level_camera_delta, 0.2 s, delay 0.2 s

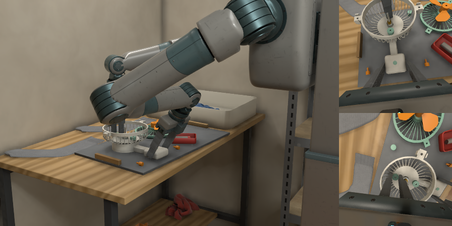R -201 497 1649, 0 100 0, 90 0 -44, 22. L -43 537 1530, -40 87 30, 60 1 80, 72. Base. Camera 569, 0 25 97, 100 0 0

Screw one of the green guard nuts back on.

R501500500500508500491 L500500500500500500490 B500500500
